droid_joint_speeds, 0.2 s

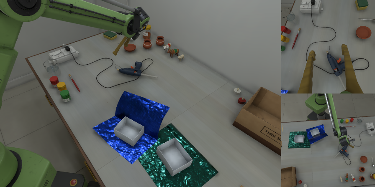R joints 33 42 119 31 95 -98, 798 -339 170, 20 48 -86, 91 -41 -2, 96. Torso joints 172. Camera -173 -584 800, 70 9 -71, 13 -99 0

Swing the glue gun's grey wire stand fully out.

done
